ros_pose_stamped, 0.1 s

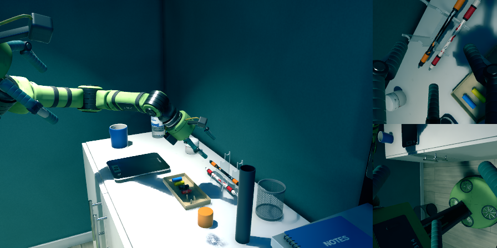R 444 -27 1230, -3 73 -68, 91 -26 -32, 102. L 550 546 941, 54 44 -72, 31 -90 -32, 72. Camera 818 -380 1355, -32 89 -33, 94 34 0
right_pose: {position: {x: 0.4440, y: -0.0273, z: 1.2300}, orientation: {x: -0.766, y: -0.501, z: -0.206, w: 0.345}}
right_gripper: {position: 0.1019}
left_pose: {position: {x: 0.5496, y: 0.5462, z: 0.9412}, orientation: {x: -0.921, y: -0.097, z: -0.315, w: 0.207}}
left_gripper: {position: 0.0720}

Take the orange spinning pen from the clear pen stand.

right_pose: {position: {x: 0.4437, y: -0.0273, z: 1.2301}, orientation: {x: -0.766, y: -0.502, z: -0.206, w: 0.345}}
left_pose: {position: {x: 0.5627, y: 0.5572, z: 0.8962}, orientation: {x: -0.920, y: -0.119, z: -0.297, w: 0.227}}
